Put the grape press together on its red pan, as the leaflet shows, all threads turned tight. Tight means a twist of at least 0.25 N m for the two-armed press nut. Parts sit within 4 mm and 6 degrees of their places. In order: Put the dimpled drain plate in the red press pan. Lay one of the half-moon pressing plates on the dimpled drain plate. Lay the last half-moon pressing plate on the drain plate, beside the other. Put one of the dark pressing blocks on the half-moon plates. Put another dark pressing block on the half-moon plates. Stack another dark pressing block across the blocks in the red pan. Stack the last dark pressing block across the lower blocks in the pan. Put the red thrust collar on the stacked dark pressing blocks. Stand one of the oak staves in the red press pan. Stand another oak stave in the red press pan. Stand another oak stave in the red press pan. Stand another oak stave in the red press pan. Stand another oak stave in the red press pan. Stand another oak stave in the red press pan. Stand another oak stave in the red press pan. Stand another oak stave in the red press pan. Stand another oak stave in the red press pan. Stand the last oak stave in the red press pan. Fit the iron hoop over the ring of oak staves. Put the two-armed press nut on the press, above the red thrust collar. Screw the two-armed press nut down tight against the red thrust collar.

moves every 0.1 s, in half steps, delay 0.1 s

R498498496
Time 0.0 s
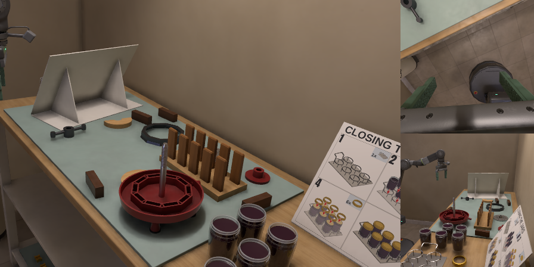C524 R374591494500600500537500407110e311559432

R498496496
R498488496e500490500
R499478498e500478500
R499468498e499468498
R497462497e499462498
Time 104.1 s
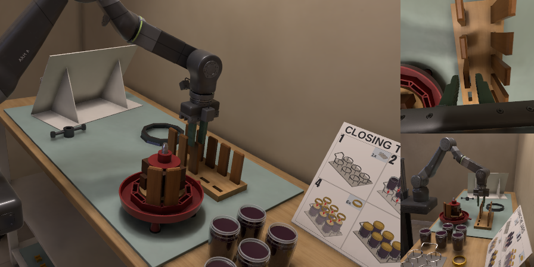C524 R511619497499600500576500565028e435512476

hold
hold
R498498501500500500472
hold
hold
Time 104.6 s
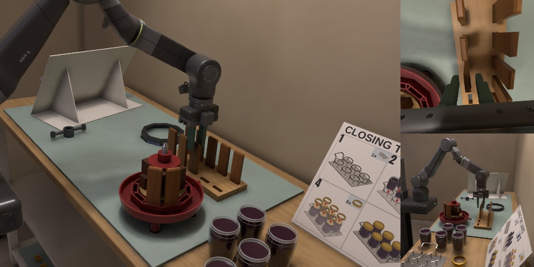C524 R511622497500600501576500565028e436513476

hold
hold
hold
hold
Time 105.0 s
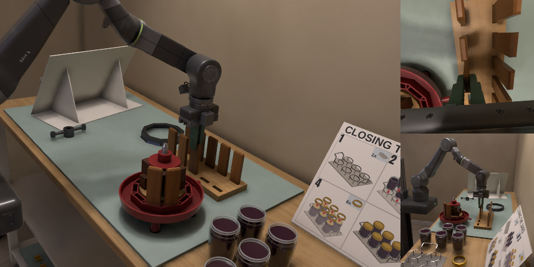C524 R511622497499600501576500565009e436513476

R497490499
R497482499
R497468499
R497458499
R497444499
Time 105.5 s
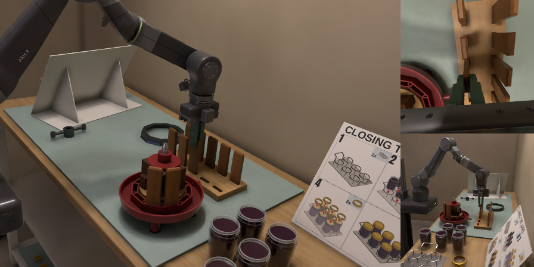C524 R511620497499600501576500565009e435512476

R499440494500504500500
R506452463500518500500
R513468429500536500500
R518478410500548500500
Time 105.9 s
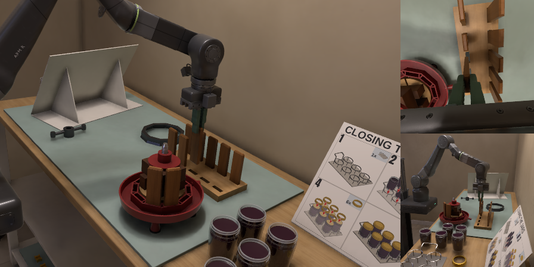C524 R512608494500600501579500561009e431508472

R518476405497554499500
R518476405497558499500
R516476406500562500500
R513478405500562500500
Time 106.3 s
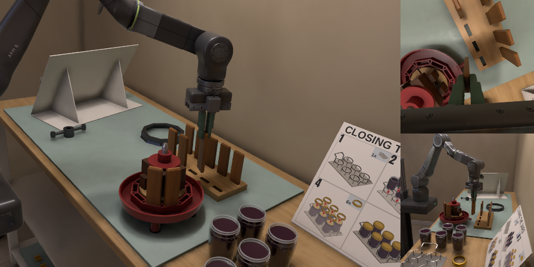C524 R516603474500600500597500526009e432505463

R504478404498562501500
R490478406498560501500
R473482413499558498500
R448496435499552498500
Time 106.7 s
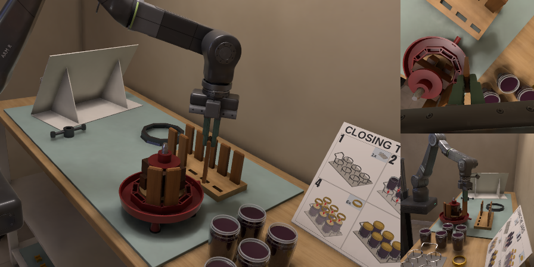C524 R517599454500600500598501480009e432503454

R432512460498544501500
R448524481498528501500
R475528493500514500500
R492520497500506500500
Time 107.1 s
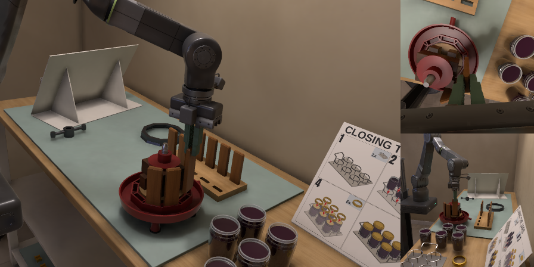C524 R506600443500600500587500450009e425498449

hold
hold
R496498502
hold
hold
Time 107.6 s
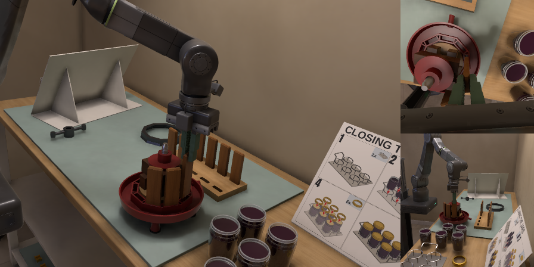C524 R505603443500600500585500448009e425498449

R496508502
R496518502502500499500
R496524502
R497524499
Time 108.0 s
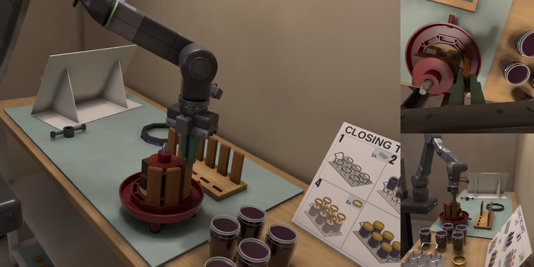C524 R505606443500600500585500448009e426499449

R498524501
R496520502500500500513
R496512500
hold
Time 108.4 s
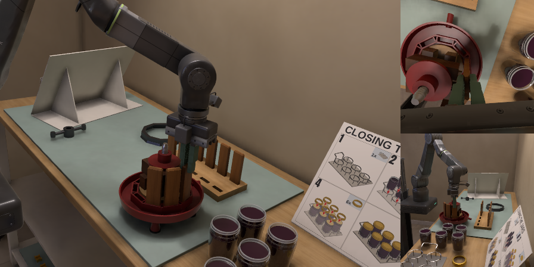C524 R505611443500600500585500448009e428500450

hold
R498498501
hold
hold
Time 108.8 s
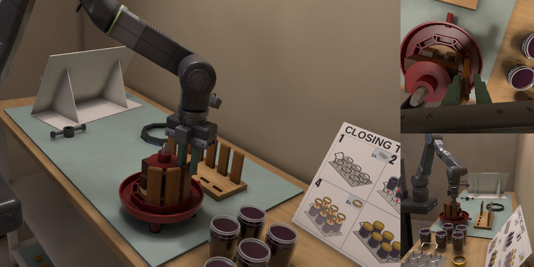C524 R505611443500600500585500448022e429501450

hold
hold
R496490500
R496478502500498500500
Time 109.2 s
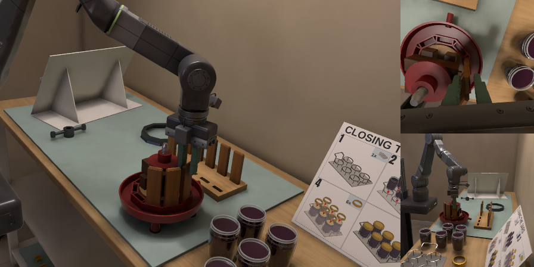C524 R505611443500600500585500448022e429501450

R497458508500492500500
R497446523500484500506
R494454553500470500500
R492472582500456500500
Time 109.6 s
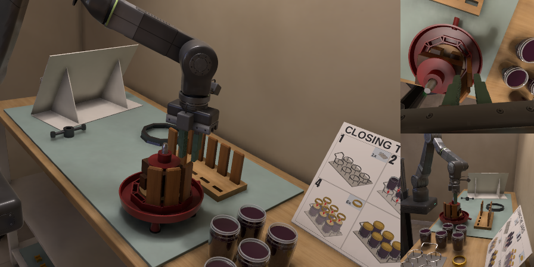C524 R505602447500600500590500455022e425498450

R493496599500448500500
R492514602500442500500
R491526600500440500500
R491530600500440500500
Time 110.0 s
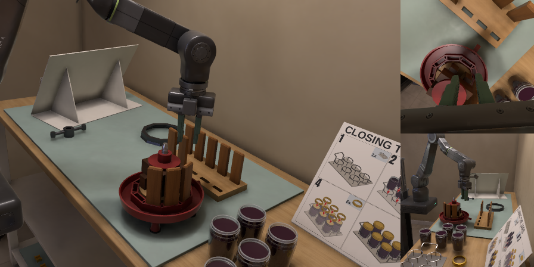C524 R504602465500600500599500488028e424499458

R493530599500440500500
R492530597502440499500
R492530597502442499500
R491530595502446499500
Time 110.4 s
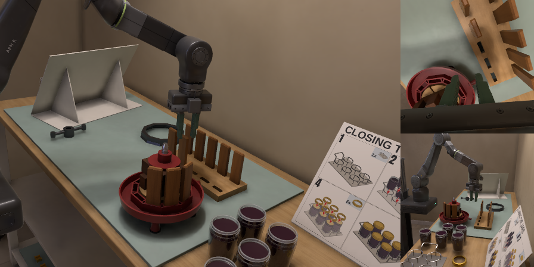C524 R503609486500600500594501533028e426503468

R491534591500454500500
R492538577500464500500
R496542545502480499500
R497538514
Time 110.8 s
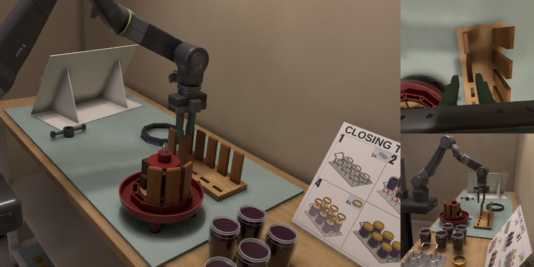C524 R502617506499600499577501563028e429509479

R497522499
hold
R499498498500500500500
hold
R499500498500500500472
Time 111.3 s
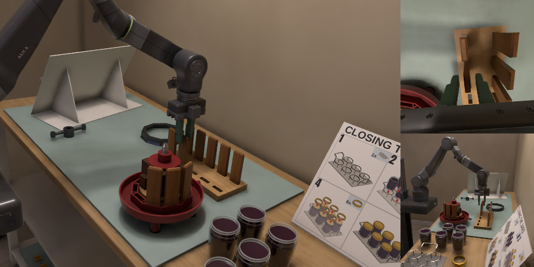C524 R502622508500600500575500566028e430511481

R497500499
hold
hold
hold
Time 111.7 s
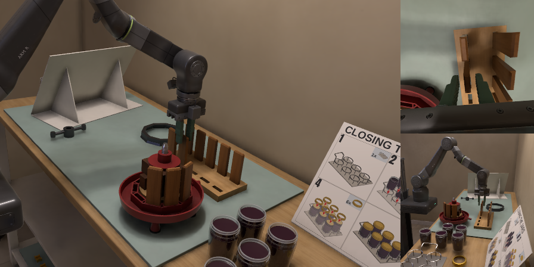C524 R502622508500600500575500566028e430511481

hold
R497496499
R497490499
R497482499
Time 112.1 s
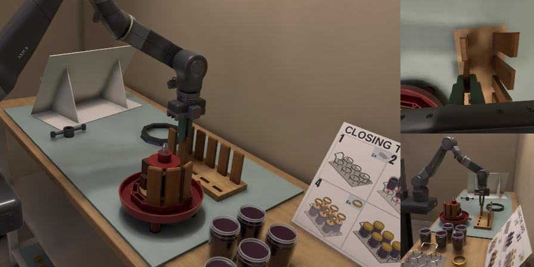C524 R502622507500600500576500566009e430511481

R500468500
R500456500
R497446499
R499442492500502500500
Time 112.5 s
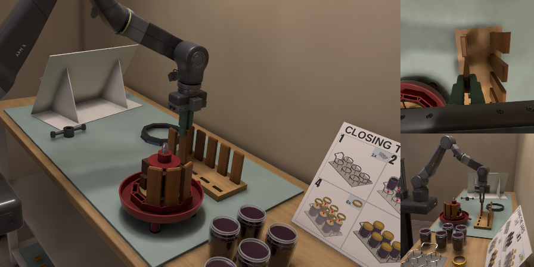C524 R502615508500600500576500566009e428509480

R502452460500512500500
R506468423500522500500
R509478405500530500500
R510480402500534500500
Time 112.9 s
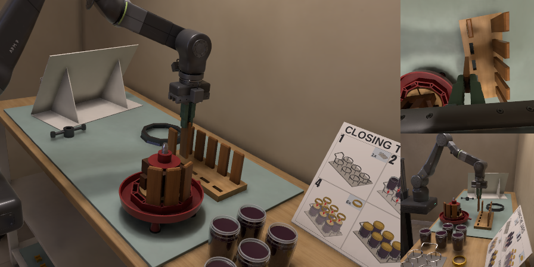C524 R503606497500600500582500557009e425504474

R509480405500536500500
R508480407498536501500
R508480407498534501500
R510482406500534500500
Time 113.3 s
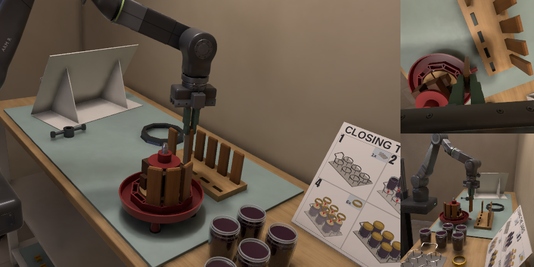C524 R505602476500600500594500533009e425500464

R509488405499532498500
R506496408499530498500
R504510433498520501500
R501520462498510501500
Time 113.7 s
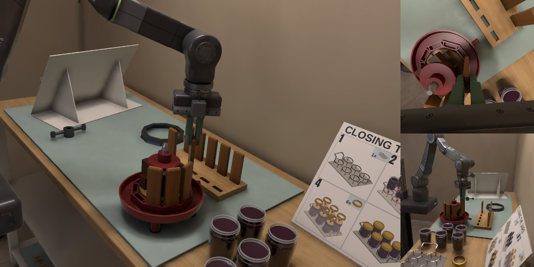C524 R507600458500600501599500513009e425499455

R500516485
hold
hold
hold
hold
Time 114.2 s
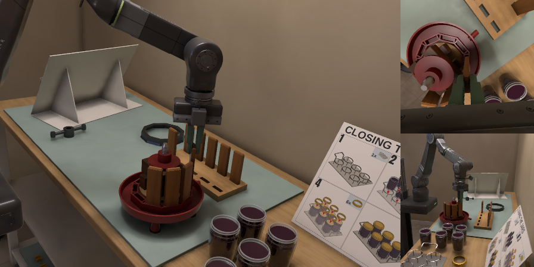C524 R508603453500600500600500508009e427500454

R496508502502500499500
R496518502
R496524500
R496524500
R496522500
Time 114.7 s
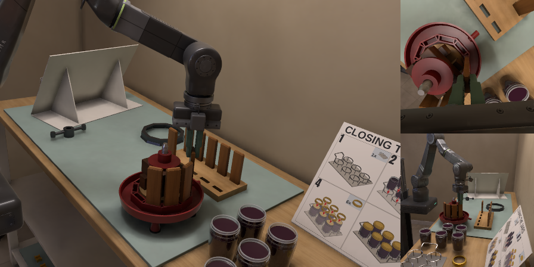C524 R508607453500600501600500508009e428501454

R498518501500502500513
R498510501
hold
R496500500
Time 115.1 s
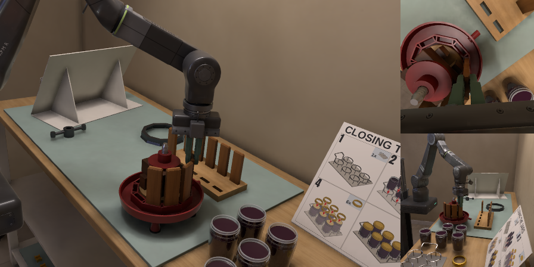C524 R508611453500600501600500507009e430502454

hold
hold
hold
hold
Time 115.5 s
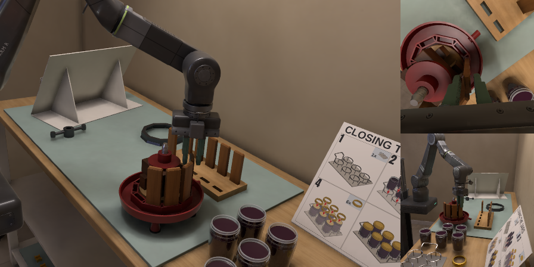C524 R508611453500600501600500507022e430502454

hold
R498490501
R496478502502498499500
R495458509502496499500
R492444521500492500506
